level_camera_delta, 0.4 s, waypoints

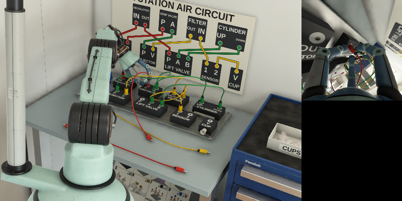R 25 868 1715, 67 72 -21, 69 -70 -20, 28, tips 0 -20 146, 20 12 147, -20 12 147. Base. Camera 934, 3 49 87, 100 -6 0

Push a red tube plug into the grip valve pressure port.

R483463491498497500501t500496502i500499500m500500500 B500500500
